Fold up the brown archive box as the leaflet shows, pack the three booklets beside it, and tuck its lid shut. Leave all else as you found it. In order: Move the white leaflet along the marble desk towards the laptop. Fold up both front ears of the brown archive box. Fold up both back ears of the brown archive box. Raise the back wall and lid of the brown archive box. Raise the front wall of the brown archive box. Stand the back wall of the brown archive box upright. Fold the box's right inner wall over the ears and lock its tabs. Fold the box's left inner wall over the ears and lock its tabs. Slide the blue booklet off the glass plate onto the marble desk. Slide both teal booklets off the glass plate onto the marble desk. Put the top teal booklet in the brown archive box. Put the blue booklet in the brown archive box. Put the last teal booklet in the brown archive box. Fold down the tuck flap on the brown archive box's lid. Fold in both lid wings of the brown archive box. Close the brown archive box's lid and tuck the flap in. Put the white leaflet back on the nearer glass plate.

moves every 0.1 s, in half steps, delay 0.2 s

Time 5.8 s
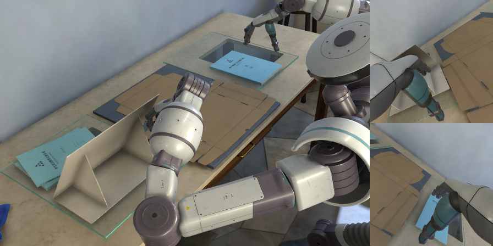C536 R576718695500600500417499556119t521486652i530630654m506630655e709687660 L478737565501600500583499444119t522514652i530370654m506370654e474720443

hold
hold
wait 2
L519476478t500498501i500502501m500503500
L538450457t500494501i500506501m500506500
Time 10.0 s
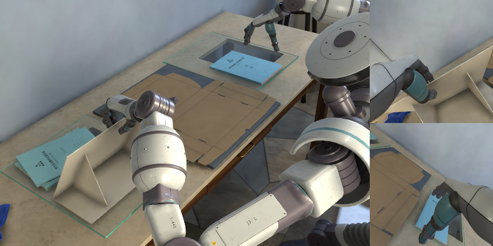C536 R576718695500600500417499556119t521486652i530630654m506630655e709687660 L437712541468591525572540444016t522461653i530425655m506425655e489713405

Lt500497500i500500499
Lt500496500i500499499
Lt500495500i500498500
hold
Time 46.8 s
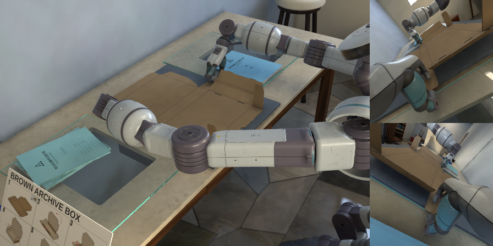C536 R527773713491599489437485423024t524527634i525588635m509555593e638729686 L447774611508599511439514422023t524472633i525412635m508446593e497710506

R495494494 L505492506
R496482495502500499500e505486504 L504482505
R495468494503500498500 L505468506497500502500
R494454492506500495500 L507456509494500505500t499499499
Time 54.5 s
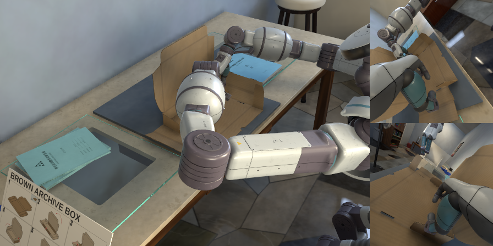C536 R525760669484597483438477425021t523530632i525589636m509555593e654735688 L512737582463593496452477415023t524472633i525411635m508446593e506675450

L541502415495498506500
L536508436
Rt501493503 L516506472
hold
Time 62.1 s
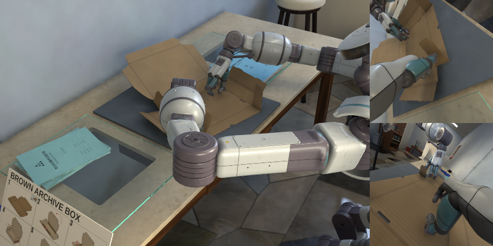C536 R524765669483596479439472426023t524528633i525589636m509555593e654739687 L482763595455589491457470415000t584382599i533400630m506395637e499687469

R473518488518532481500
R472522486520532480500 L499498498
R479530489516524485500e488484501 L492482493e504488495
R485538491511512491500e486494498 L481452485e506478485
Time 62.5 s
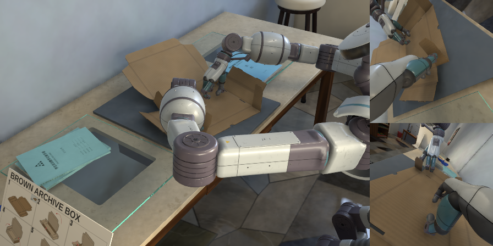C536 R520769667492599492423489437023t524528633i525589636m509555593e651734688 L482763595455589491457470415000t584382599i533400630m506395637e499687469

R494538495506504495500 L480426480e508476478
R497522500503502498500 L491408479e510472474
L506408475499502498500e512468473
L525414473499506498500e514470469
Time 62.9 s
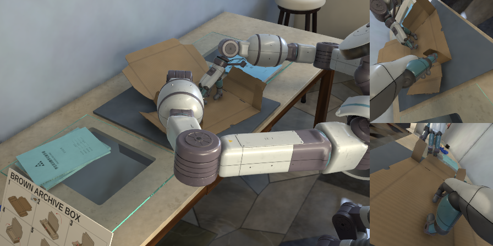C536 R518773666497600498419496442023t524528632i525588635m509555593e649733688 L479748591455589492457471415000t584382599i533400630m506395637e501682464

L546434464499516498500e515484461
R500520500t500500502i499501501 L565470450497528500500e517502446
L568508447498532501500e517516441
L554544455499524498500e515522451
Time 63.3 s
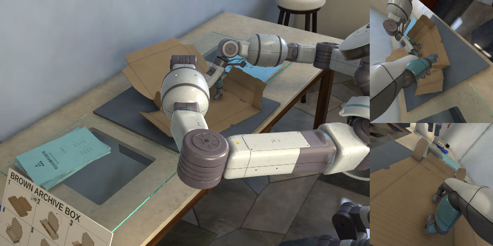C536 R518773666497600498419496442023t524528632i525588635m509555593e649733688 L489733583454589497447470421000t584382599i533400630m506395637e504679455

L530562474499514498500
L508564494499508498500
L496548505499502498500
Ri499502501 L495526506
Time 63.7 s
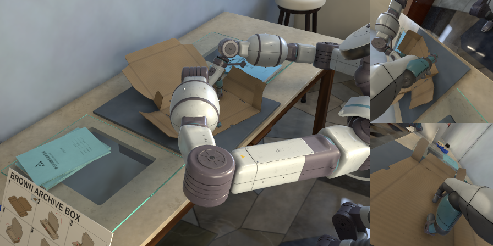C536 R518773666497600498419496442023t524528633i525588635m509555593e649733688 L497744577454589504437470428000t584382599i533400630m506395637e506684447

Rt500499502
Ri499502502
Rt500499503
hold
hold
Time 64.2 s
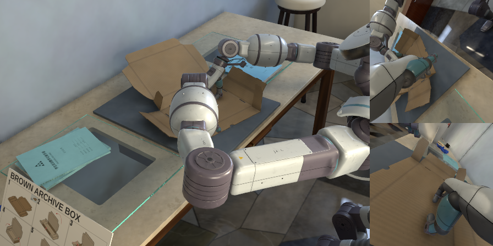C536 R518773666497600498419496442023t524528633i525588635m509555593e649733688 L497747577454589503437470428000t584382599i533400630m506395637e505685448

L495502504
L494504505
Ri499503501 L495504504
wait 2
L489498516
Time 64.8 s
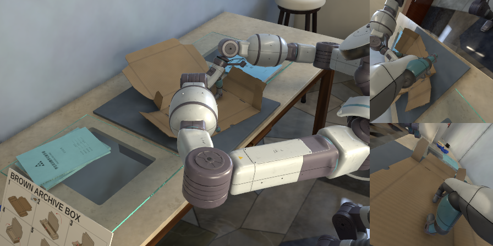C536 R518773666497600498419497442023t524528633i525588635m509555593e649733688 L496747577454589503437470428000t584382599i533400630m506395637e505685448

L482494529
Rt501499502i499503501 L479492534e490484533
L476490534
L471492538m500500501
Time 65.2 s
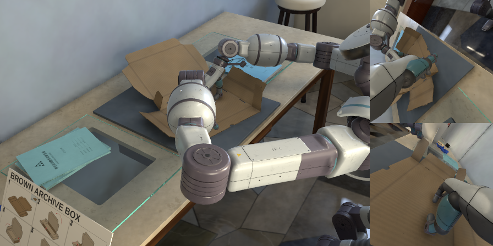C536 R518773666497600498419497442023t524528633i525589635m509555593e649733688 L494745582455589503437470428000t584382599i533400630m507395637e504683453

L466500541
L463506544
Rt501498502 L463510544m500498501
L464514545e488498547
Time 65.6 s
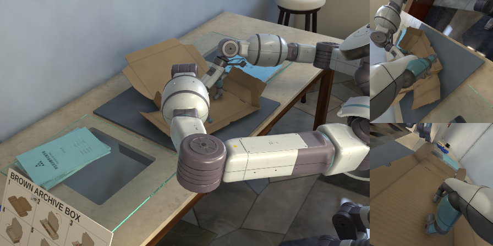C536 R518773666497600498419497442023t524528633i525589635m509555593e649733688 L488744590455589503436471429000t584382599i533400630m507397637e501682461

L464518545e490494546
L465516543m499497501
L468514540
L470514536
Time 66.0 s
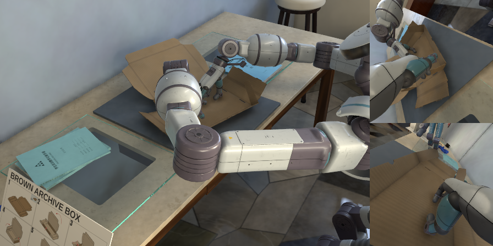C536 R518773666497600498419497442024t524528633i525589635m509555593e649732688 L481745599455589504436471429000t584382599i533400630m507396637e499682471

L471516535
L475518532i500499500
Ri499502502 L476518528m500501500e496498531
L480520523i500498500
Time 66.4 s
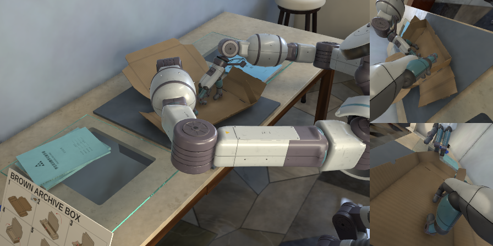C536 R518773666497600498419497442024t524528633i525589635m509555593e649732688 L476747606455589503436471428000t584382599i533401630m507393638e498683479

L484518518
L489514509m500501499
Ri499502501 L495510504
Li500499501
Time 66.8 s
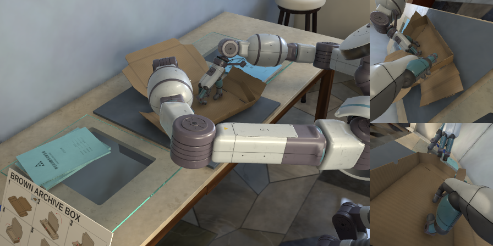C536 R518773666497600498419496442024t524528633i525589635m509555593e649733688 L473749610455589503437471428000t584382599i533400629m507395638e497684483

hold
Rt501498501
R500520500 L497512500i500499501
R500512503 L497514500
R502478509497500502500 L499516498
R504438518495500506500 L499518496
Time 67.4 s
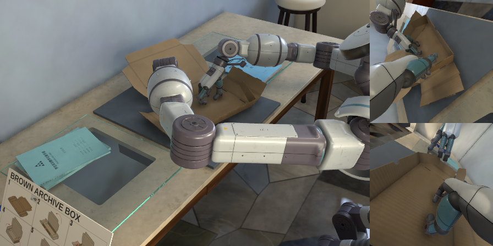C536 R518773666497600498419496442024t524527633i525589635m509555593e648733688 L473749610455589504437471428000t584382599i533400630m507395637e497684482

R505406529493500508500t500501500i500499500
R508400539493500508500t499501499i500498499e507462512
R509402551493498508500 Li501499501
R510410565493500508500t499501499i500499499
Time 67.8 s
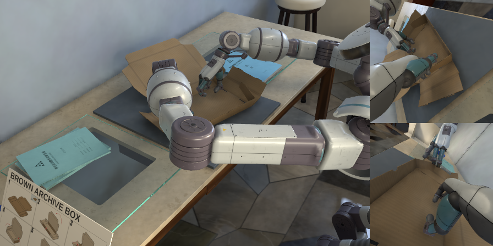C536 R519761670493600495419492442026t525526634i524590636m509555593e650730689 L472751610455589504437471428000t584382599i532400630m507395637e497684482

R509424574493500511500
R507442581493500511500 Li501499501
R501476586491500512500e498494501
R495510582490500513500e496508498
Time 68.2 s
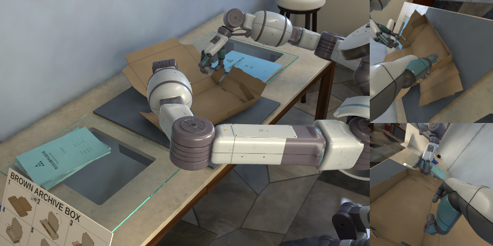C536 R521740685485598490420482442024t524528633i525589635m509555593e652722691 L473751610455589504437471428000t584382599i533400630m507395637e497684482

R498536547492500509500
R505544506 Li502499500
R512534480501500502500
R518516471
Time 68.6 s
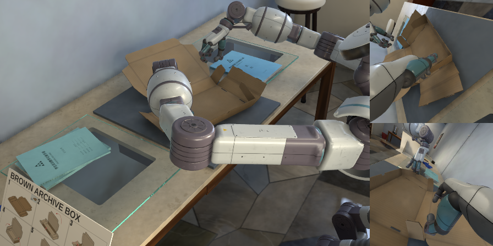C536 R521742698478596483422472444023t524528633i525589635m509555593e652726691 L472751610455589504437471428000t584382599i533400630m507395637e497685482

R523510467498500501500 Li501498501
R524514466497500502500
R524522466497500502500e542516502
R525528463495500504500t501500501e544518501
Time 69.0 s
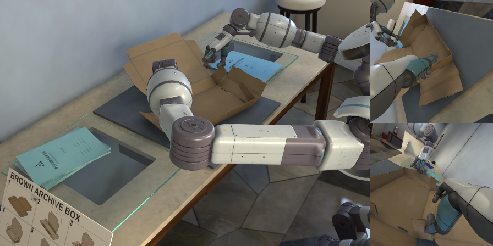C536 R525745692477596483422471444023t524528633i525589635m509555593e660730691 L473751610455589504437471428000t584382599i534400630m507395637e497685482

R524530466495500504500
R521532471496500505500t501499501
R517532476496500505500
R514532479495500504500t500499500
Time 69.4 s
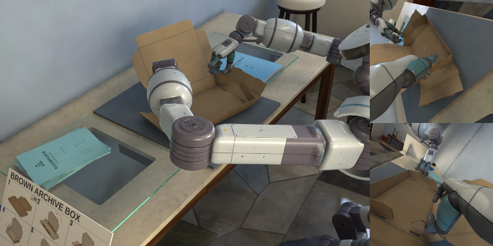C536 R530750684474595482423469444023t524528633i525589635m509555593e669734691 L473751610455589504437471428000t584382599i533399630m507395637e497684482

R511530484
R507528487
R504518492 Li500499500
hold
